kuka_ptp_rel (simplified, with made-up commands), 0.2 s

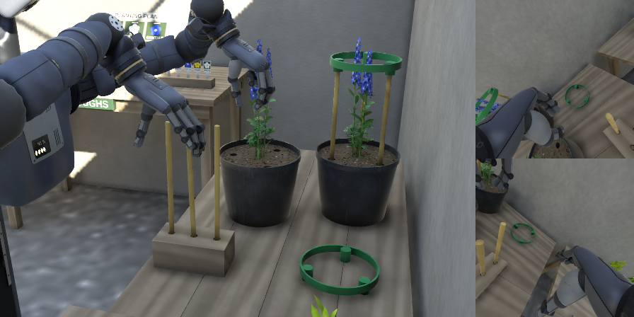R joints 115 36 -81 124 84 -97 86, 438 -81 353, -1 0 -100, 100 0 -1, 96, tips 15 -12 123, 21 106 124, 4 106 125, -13 107 122, -28 104 102. L joints 104 46 -71 108 78 -92 52, 534 166 372, -1 -1 -100, -99 15 0, 27, tips 15 -26 124, 24 -68 125, 6 -68 125, -10 -40 66, -22 -39 60. Torso joints 575. Base. Camera 773 -937 686, -22 90 -37, 97 23 0

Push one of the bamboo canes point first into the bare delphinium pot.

R: PTP_REL {A1 -0.33, A2 -0.56, A3 -0.40, A4 -0.93, A5 -0.41, A6 0.19, A7 -0.45}
L: PTP_REL {A1 -0.49, A2 0.12, A3 -0.16, A4 -0.73, A5 -0.18, A6 0.56, A7 -0.72}
L: GRIP(26.9)
SET_base({forward -31.9, left 1.3, turn_left -4.95})
